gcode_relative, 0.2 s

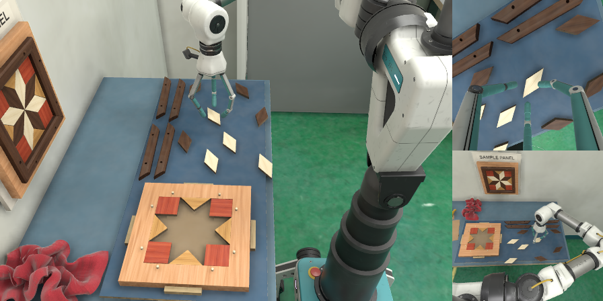R 427 -321 52, 1 1 -100, -86 -52 -1, 53, tips 0 -33 199, 29 16 200, -28 16 200. Base. Camera 336 621 799, 4 -72 -70, -100 -4 -2

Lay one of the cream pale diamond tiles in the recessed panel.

G91 G1 X0.2 Y-5.2 Z-4.5 A0.0 B-0.1 C-1.2 S52.9
